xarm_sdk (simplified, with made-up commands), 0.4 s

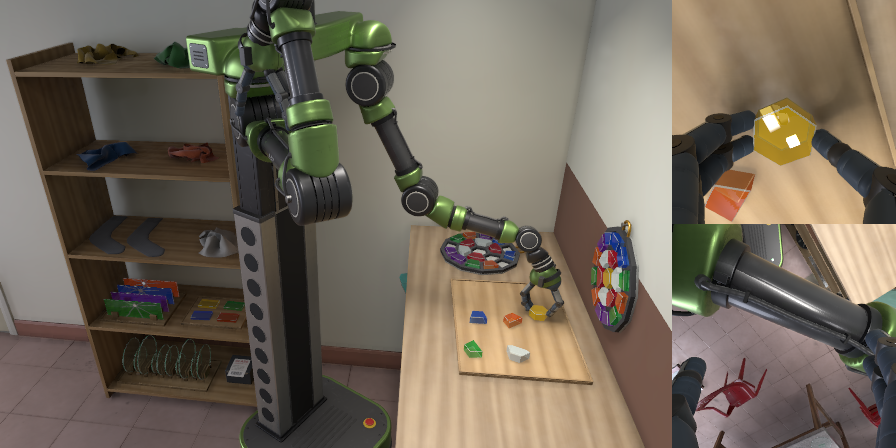R 233 -344 1566, 0 0 -100, 100 0 0, 126, tips 0 -75 146, 12 74 147, -12 74 147. L 615 385 840, 0 -1 -100, 100 -2 0, 44, tips 0 31 145, 12 -31 146, -12 -31 147. Base. Camera 981 -1061 1855, -56 69 -46, 78 62 -2
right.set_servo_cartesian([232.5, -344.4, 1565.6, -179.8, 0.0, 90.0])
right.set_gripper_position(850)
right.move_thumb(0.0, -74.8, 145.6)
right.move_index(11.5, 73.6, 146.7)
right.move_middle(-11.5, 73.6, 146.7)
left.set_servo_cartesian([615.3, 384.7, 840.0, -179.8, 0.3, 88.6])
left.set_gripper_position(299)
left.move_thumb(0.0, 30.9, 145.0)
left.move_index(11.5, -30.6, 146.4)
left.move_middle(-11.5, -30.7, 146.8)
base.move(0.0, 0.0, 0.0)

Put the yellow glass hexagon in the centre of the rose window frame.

right.set_servo_cartesian([232.3, -344.4, 1565.7, -179.8, 0.0, 90.0])
left.set_servo_cartesian([604.5, 393.2, 877.4, -179.9, 0.3, 88.1])
left.set_gripper_position(199)
left.move_thumb(0.0, 20.6, 142.5)
left.move_index(11.5, -21.6, 144.4)
left.move_middle(-11.5, -21.7, 145.0)
